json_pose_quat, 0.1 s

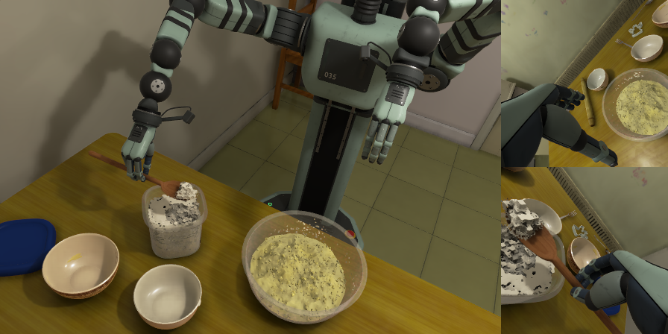R 627 -330 936, 2 6 -100, 100 0 2, 6, tips 13 32 103, 19 51 105, 5 50 104, -8 37 47. L 519 126 1141, 0 0 -100, -100 0 0, 81, tips 13 10 103, 18 -89 104, 3 -89 105, -11 -90 102. Camera 1209 112 1605, -72 -23 -66, -39 92 10
{"right": {"position": [0.627, -0.330, 0.936], "rotation": [0.012, -0.707, -0.706, -0.027], "gripper": 0.006, "thumb": [0.013, 0.032, 0.103], "index": [0.019, 0.051, 0.105], "middle": [0.005, 0.050, 0.104], "ring": [-0.008, 0.037, 0.047]}, "left": {"position": [0.519, 0.126, 1.141], "rotation": [0.000, 0.707, -0.707, -0.001], "gripper": 0.081, "thumb": [0.013, 0.010, 0.103], "index": [0.018, -0.089, 0.104], "middle": [0.003, -0.089, 0.105], "ring": [-0.011, -0.090, 0.102]}}

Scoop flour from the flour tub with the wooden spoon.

{"right": {"position": [0.628, -0.325, 0.936], "rotation": [0.013, -0.704, -0.710, -0.027], "gripper": 0.000, "thumb": [0.013, 0.052, 0.094], "index": [0.018, 0.042, 0.101], "middle": [0.004, 0.038, 0.098]}, "left": {"position": [0.519, 0.126, 1.142]}}
